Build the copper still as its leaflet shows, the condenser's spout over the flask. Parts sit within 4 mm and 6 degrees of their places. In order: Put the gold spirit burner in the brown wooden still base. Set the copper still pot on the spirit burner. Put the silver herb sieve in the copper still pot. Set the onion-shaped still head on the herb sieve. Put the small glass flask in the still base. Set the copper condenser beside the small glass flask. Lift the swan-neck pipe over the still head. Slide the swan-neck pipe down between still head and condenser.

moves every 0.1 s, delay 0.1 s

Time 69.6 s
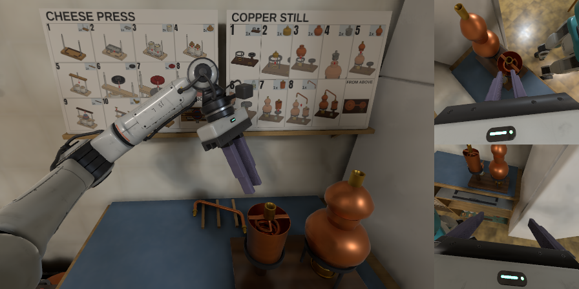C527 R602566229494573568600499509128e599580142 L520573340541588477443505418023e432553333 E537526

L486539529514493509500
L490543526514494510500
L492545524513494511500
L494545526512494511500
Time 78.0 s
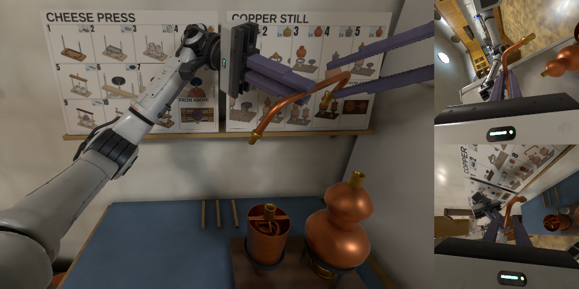C527 R545513334421540547535592480036e595536246 L536516325568527432500593537011e446548336 E537526

hold
R498501501
R500500500500500501465
hold
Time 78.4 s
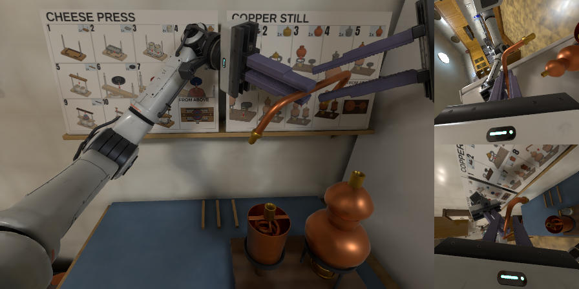C527 R542514336421540547535592480036e593537247 L536516325568527432500593537011e447548336 E537526

hold
hold
hold
hold
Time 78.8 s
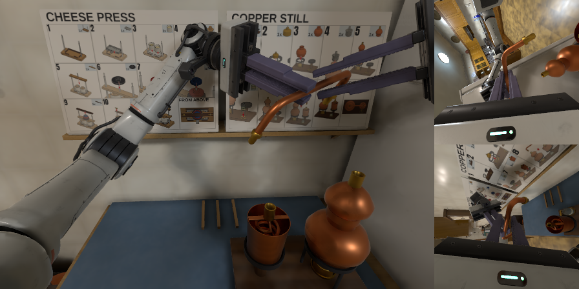C527 R542514336421539547534592480014e593537247 L536516325568527432500593537011e447548336 E537526

hold
hold
L500500500500500500524
hold
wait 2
